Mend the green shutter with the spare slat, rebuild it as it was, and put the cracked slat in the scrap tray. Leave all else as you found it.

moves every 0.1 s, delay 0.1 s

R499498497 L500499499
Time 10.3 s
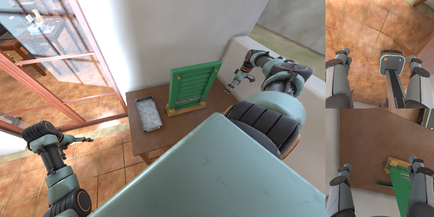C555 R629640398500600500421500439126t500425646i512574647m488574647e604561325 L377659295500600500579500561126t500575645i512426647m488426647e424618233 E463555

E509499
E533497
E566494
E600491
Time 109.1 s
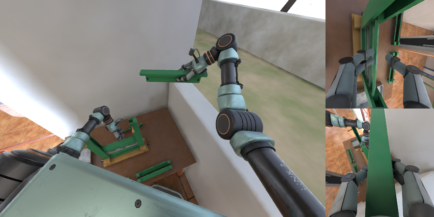C550 R521581373426566507509499600014t500485645i512516646m488516646e559573295 L424685339535588468534456417024t500521646i512480647m488480647e401612279 E517550

L504523488
L503515489
hold
L502502497
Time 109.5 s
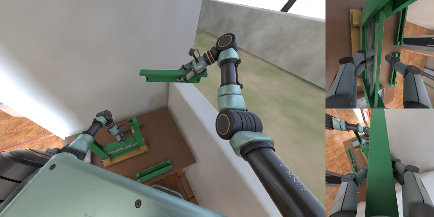C550 R521581373425566507508499600014t500485645i512516646m488516646e558573296 L425694336535588468534456417024t500521646i512480647m488480647e405615280 E517550

hold
hold
hold
hold
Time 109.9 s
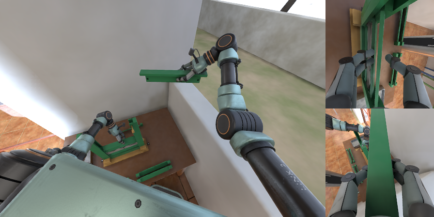C550 R521581373425566507508499600014t500485645i512516646m488516646e558573295 L425695336535588468534457417024t500521646i512480647m488480647e405616279 E517550

hold
L501498498
hold
hold
hold
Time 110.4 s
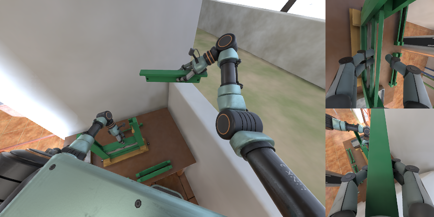C550 R521581373425566507508499600014t500485645i512516646m488516646e559573295 L425695336535588468534457417024t500521646i512480647m488480647e405616279 E517550

Lt500495500i500506500m500506500
hold
Lt500495500i500506500m500507500
Lt500495500i500506500m500507500
Lt500495500i500506500m500507500
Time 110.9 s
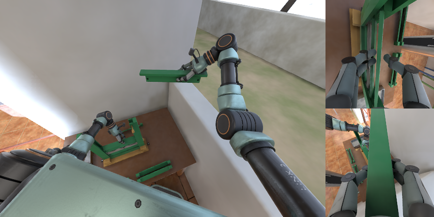C550 R521581373425566507508499600014t500485645i512516646m488516646e558573295 L425695336535588468534457417014t500517646i512485647m488485647e405616279 E517550

Lt500495500i500506500m500507499
Lt500495500i500503500m500502499
Lt500499500i500502499m500503499
Lt500492496i500508496m500509496
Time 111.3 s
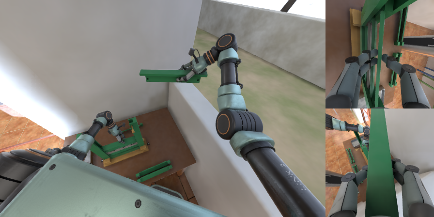C550 R521581373425566507508499600014t500485645i512516646m488516646e559573295 L425695336535588468534457417004t500511646i512490647m488490647e405616279 E517550

Lt500484491i500514493m500516493
Lt500478488i500519491m500520490
Lt500479489i500518492m500519491
L501494498t500480489
L501485498i500517492
L500473498
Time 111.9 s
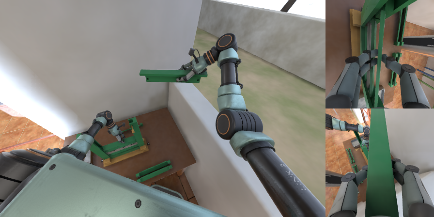C550 R521581373425566507508499600014t500485645i512516646m488516646e559573295 L425693336535588468534457417002t500510645i512491646m488491647e405615279 E517550

L500461498
L500450498
L500445498
L500442499
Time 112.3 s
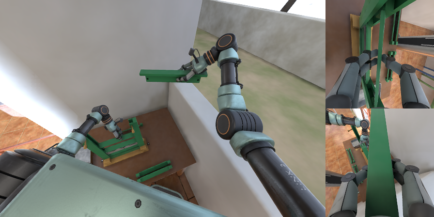C550 R521581373425566507508499600014t500485645i512516646m488516646e559573295 L425677336534589469534457416002t500510645i512491646m488491647e397611276 E517550

L501442499
L501443498
L501442498
L500444498
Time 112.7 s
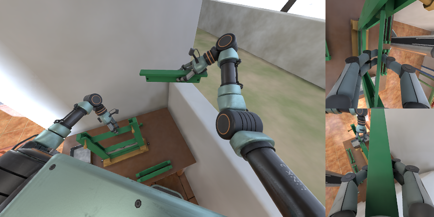C550 R521581373425566507508499600014t500485645i512516646m488516646e559573295 L425653336534589469534457416002t500510645i512491646m488491647e385598277 E517550

L500446498
L500454498
L501465498
L501477498
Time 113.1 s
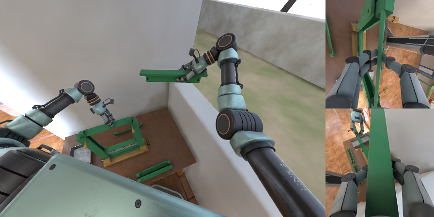C550 R521581373425566507508499600014t500485645i512516646m488516646e559573295 L425633336534589469535457417002t500510645i512491646m488491647e375580280 E517550

hold
hold
L500499497
hold
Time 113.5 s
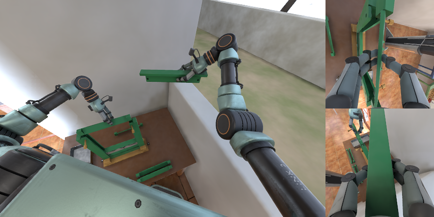C550 R521581373425566507508499600014t500485645i512516646m488516646e559573295 L425629336535588468534457417002t500510645i512491646m488491647e373575281 E517550

L503497493499500500500
L510495486498501500500
L519494476497502501500
L528494465496502502500
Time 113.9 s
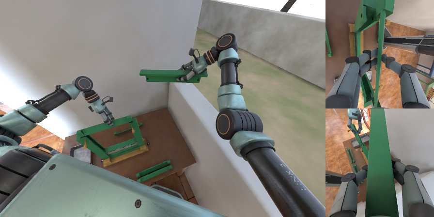C550 R521581373425566507508499600014t500485645i512516646m488516646e559573295 L428628333534588466534455417002t500510645i512491646m488491647e373574281 E517550

L531500458495502501500
L529510455495502501500
L521524458496501500500
L511537465
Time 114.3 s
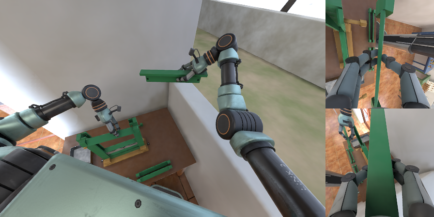C550 R521581373425566507508499600014t500485645i512516646m488516646e558573295 L440631317531586460532450419002t500510645i512491646m488491647e372573279 E517550

L503547472
L498550478500499499500
L496551482501499499500
L495553483502499500500
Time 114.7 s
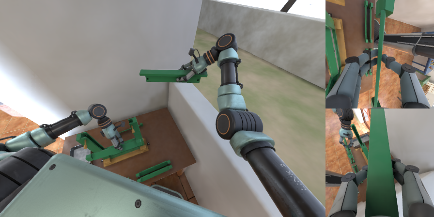C550 R521581373425566507508499600014t500485645i512516646m488516646e559573295 L441651307533585459532449420002t500510645i512491646m488491647e374585270 E517550

L495554485503499500500
L495553487503499500500
L496553488503499500500
L497554489502499500500
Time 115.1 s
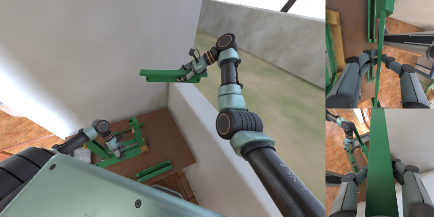C550 R521581373425566507508499600014t500485645i512516646m488516646e559573296 L439674301534586462533451419002t500510645i512491646m488491647e382601257 E517550

L498555490503499500500
L499554491503499501500
L500555490503499501500
L501553490503500501500
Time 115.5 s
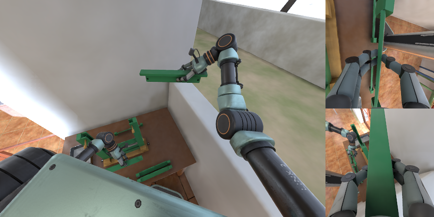C550 R521581374425566507508499600014t500485645i512516646m488516646e559573296 L438698298535587465534453418002t500510645i512491646m488491647e395613248 E517550

L501553490503500501500
L501554491503500502500
L501552492
L501546495502500501500
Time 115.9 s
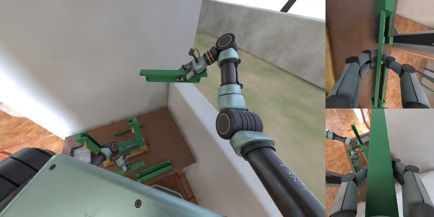C550 R521581374425566507508499600014t500485645i512516646m488516646e559573296 L438721294534588468534456417002t500510645i512491646m488491647e408622248 E517550

L500539496
L500530498
L500522498
L500514499
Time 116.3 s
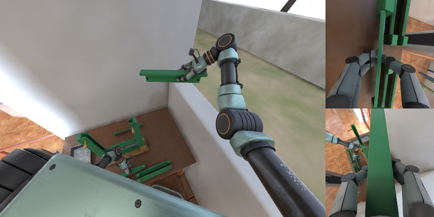C550 R521581374426566507508499600014t500485645i512516646m488516646e558573296 L438737293534589469534457416002t500510645i512491646m488491647e418626255 E517550

L501507498
hold
L500499498500500501500
hold
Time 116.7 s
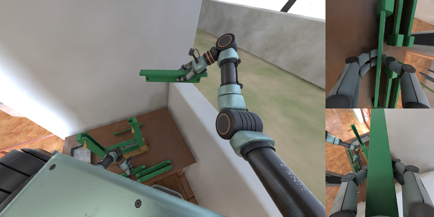C550 R521581373425566507508499600014t500485645i512516646m488516646e558573296 L438740293534589469535458416002t500510645i512491646m488491647e421627259 E517550

hold
L500500499t500490495i500509496m500510496
Lt500501500i500501500m500501500
Lt500501500i500499500m500499500
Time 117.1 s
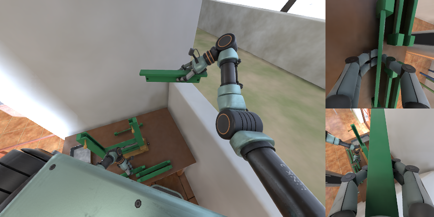C550 R521581373425566507508499600014t500485645i512516646m488516646e558573296 L438740293533589469535458416003t500511645i512491646m488491647e421627259 E517550

Lt500502500i500497500m500497500
L501499499t500503500i500496500m500496500
L500498500t500508500i500491500m500490500
L499491503t500508500
L497483508t500505500m500494499
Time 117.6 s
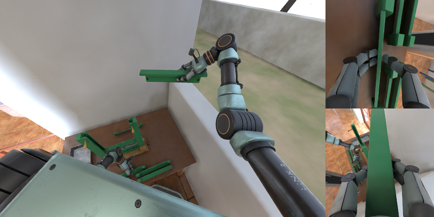C550 R521581373425566507508499600014t500485645i512516646m488516646e558573296 L438740293533589469535458416012t500516645i512486647m488486647e421627259 E517550

L496473512i500497500
L496464516499501500500
Ri500482492m500487496 L496457518497502500500
L498453519495503500500
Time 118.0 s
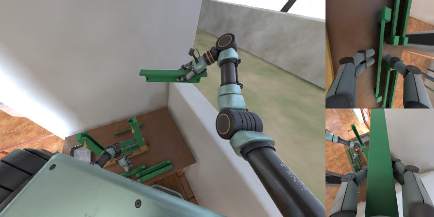C550 R521581373425566507508499600014t500485645i512516646m488516646e558573296 L436730298533589468535457416023t500521645i512480647m488480646e415625256 E517550

L498451520495504501500
L498449522495504501500
L496452523496503500500
L493454528497502500500
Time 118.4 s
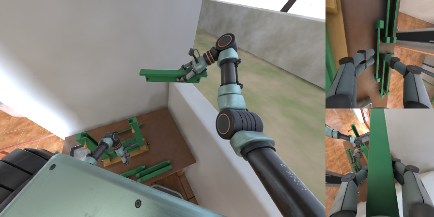C550 R521581374425566507508499600014t500485645i512516646m488517646e558573296 L435710307530587461531453418023t500521645i512480647m488480646e409622259 E517550

L489462534498501500500
L486470539
L484479544501499499500
L484488545503497498500
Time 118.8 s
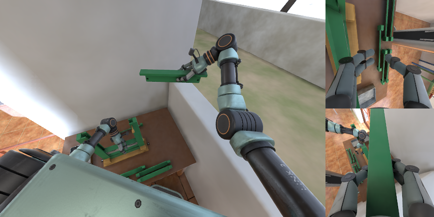C550 R521581373425566507508499600014t500485645i512516646m488517646e559573296 L431694321529586458530450419023t500521645i512480647m488480646e405618270 E517550

L485503540506495498500
L487517532508494499500
L494526512
L501527496503498500500
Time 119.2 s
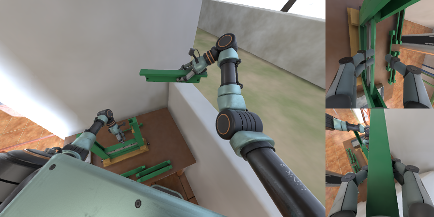C550 R521581373425566507508499600014t500485645i512516646m488517646e558573295 L424695338534587466533455417023t500521645i512480647m488480646e408615283 E517550

L505521488
L504514490
L503506494
hold
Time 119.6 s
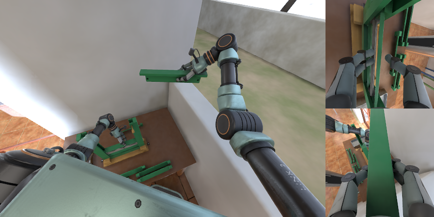C550 R521581373425566507508499600014t500485645i512516646m488517646e558573295 L425704337535588468535456417023t500521645i512480647m488480646e411617283 E517550

hold
L500499499
hold
hold
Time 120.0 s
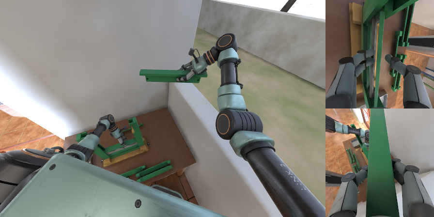C550 R521581373425566507508499600014t500485645i512516646m488517646e558573295 L425705336535588468535456417023t500521645i512480647m488480646e411617283 E517550

Lt500496500i500505500m500503500
Lm500504500
Lt500495500i500506500m500504500
Lt500496500i500506500m500504500
Lt500496500i500506500m500504500
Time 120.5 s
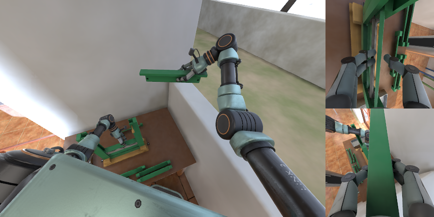C550 R521581373425566507508499600014t500485645i512516646m488517646e558573295 L425705336535588468535457417016t500517645i512485647m488483646e411617283 E517550

Lt500496500i500506499m500504500
Lt500496500i500506499m500504500
Lt500496500i500501499m500504500
Lt500501500m500504500
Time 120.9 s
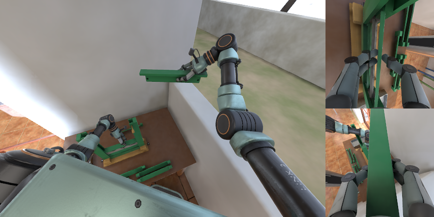C550 R521581373425566507508499600014t500485645i512516646m488517646e558573295 L425705336535588468535457417007t500512645i512490647m488488646e411617283 E517550

Lt500501500m500505500
Lt500495498i500505499m500503499
Lt500486494i500511496m500509496
Lt500479490i500516493m500514493
Rt500520490m500486495 Lt500478489i500517492m500516492
L501497498t500479489
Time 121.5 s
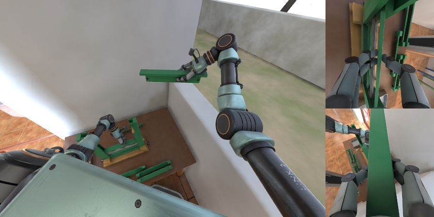C550 R521581373425566507508499600014t500485645i512516646m488517646e558573295 L425705336535588468535457417002t500510645i512491646m488491646e411617283 E517550

L501490498i500518492m500516492
L500480499
L500467499
L500456498
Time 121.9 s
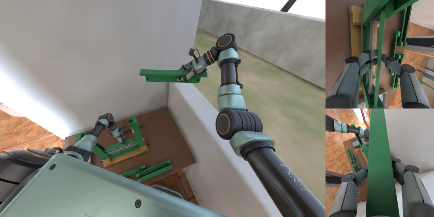C550 R521581373425566507508499600014t500485645i512516646m488517646e558573295 L425700336535588468535457417002t500510645i512491646m488491646e409617281 E517550

L500449498
L500445498
L501444499
L501444499
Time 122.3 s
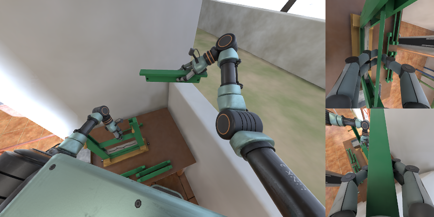C550 R521581373425566507508499600014t500485645i512516646m488517646e559573295 L425679336534589469535457417002t500510645i512491646m488491646e398612277 E517550

L501444499
L500443498
L500444498
L500444498
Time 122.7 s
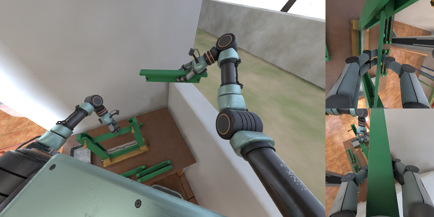C550 R521581373425566507508499600014t500485645i512516646m488517646e559573295 L425656336534589469535457417002t500510645i512491646m488491646e386600277 E517550

L501446498
L501450498
L500460498
L500472498
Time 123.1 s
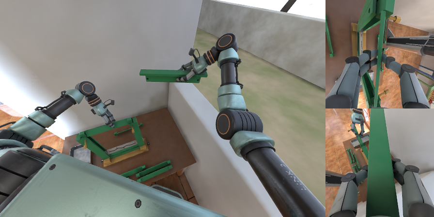C550 R521581373425566507508499600014t500485645i512516646m488517646e559573295 L425634336534589469535457417002t500510645i512491646m488491646e376583280 E517550

L501486498
L500494498
L500498497
hold
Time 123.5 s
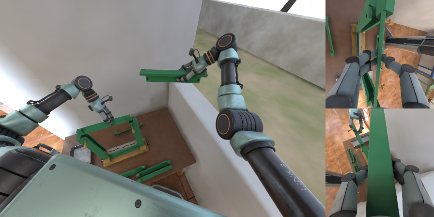C550 R521581373425566507508499600014t500485645i512516646m488517646e559573295 L425629337535588468535457417002t500510645i512491646m488491646e374576281 E517550

L501499496
L506497490499501500500
L514495481497502501500
L524493470495502501500
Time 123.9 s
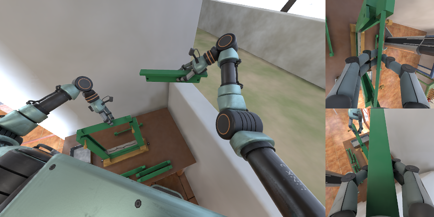C550 R521581373425566507508499600014t500485645i512516646m488517646e559573295 L427629334534588467534456417002t500510645i512491646m488491646e373575281 E517550

L529495462494502501500
L529504456494502501500
L525515456495501501500i500518491
L516530462496500500500
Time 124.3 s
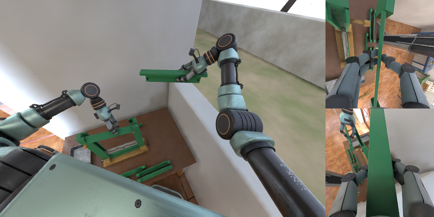C550 R521581373425566507508499600014t500485645i512516646m488517646e558573295 L438630319532586459533450420002t500510645i512491646m488491646e372575279 E517550

L507542469
L499548477
L494551483501499499500
L492553487
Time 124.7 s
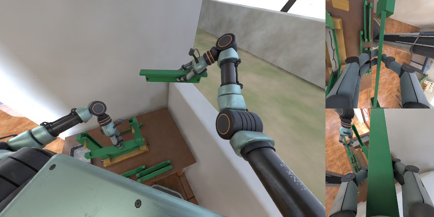C550 R521581373425566507508499600014t500485645i512516646m488517646e559573295 L441648308532584457532447422002t500510645i512491646m488491646e374585271 E517550

L492553489502499500500
L494553491503499500500
L495554493503499500500
L496553495503499500500
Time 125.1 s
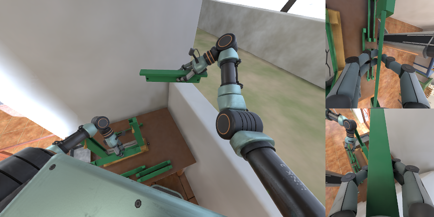C550 R521581373425566507508499600014t500485645i512516646m488517646e559573296 L438671304534585459533449421002t500510645i512491646m488491646e382600259 E517550

L497555495504499500500
L498553496504499501500
L499553496503499501500
L499554497503499501500
